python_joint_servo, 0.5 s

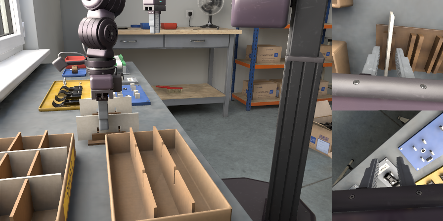R joints 147 -9 -141 102 -19 44 -156, 442 28 232, 0 0 -100, 0 100 0, 30. L joints -14 111 -31 96 -42 16 -44, 320 576 48, 0 0 -100, 59 -81 0, 26. Torso joints 686. Base. Camera -74 1130 298, 37 -88 -31, -92 -39 1
right.servo_j([2.562, -0.156, -2.464, 1.786, -0.337, 0.773, -2.731])
right.gripper.move(0.030)
left.servo_j([-0.251, 1.943, -0.542, 1.676, -0.733, 0.277, -0.766])
left.gripper.move(0.026)
torso.move(0.686)
base.move(0.000, 0.000, 0.000)

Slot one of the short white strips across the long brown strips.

left.servo_j([-0.256, 1.943, -0.539, 1.673, -0.733, 0.279, -0.776])
left.gripper.move(0.000)
